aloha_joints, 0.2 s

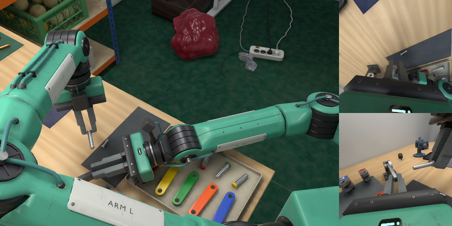R joints 77 -24 -90 77 -114 11 10, 341 501 50, -15 98 -14, 99 15 1, 12. L joints -13 125 5 100 128 -91 19, 445 520 83, -28 -4 -96, 16 -99 0, 14. Torso joints 409. Camera -81 383 740, 64 -7 -77, -12 -99 0
[-0.230, 2.178, 0.083, 1.738, 2.231, -1.584, 0.340, 0.13, 1.346, -0.412, -1.569, 1.352, -1.983, 0.186, 0.181, 0.11, 0.409]

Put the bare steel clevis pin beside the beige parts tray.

[-0.349, 2.242, 0.213, 1.757, 2.258, -1.527, 0.322, 0.09, 1.342, -0.412, -1.565, 1.352, -1.988, 0.190, 0.184, 0.08, 0.409]
